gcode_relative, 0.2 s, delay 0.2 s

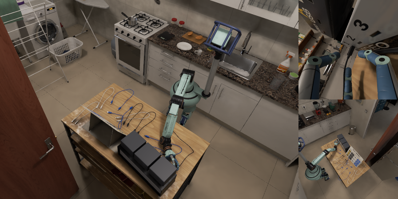R 749 395 58, 63 77 2, -2 4 -100, 50, tips 0 -31 147, 32 17 147, -27 16 146. Base. Camera 1501 633 1574, -57 -40 -72, -62 78 6

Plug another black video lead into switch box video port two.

G91 G1 X-10.7 Y-10.5 Z2.5 A-6.9 B-2.2 C1.4 S46.4
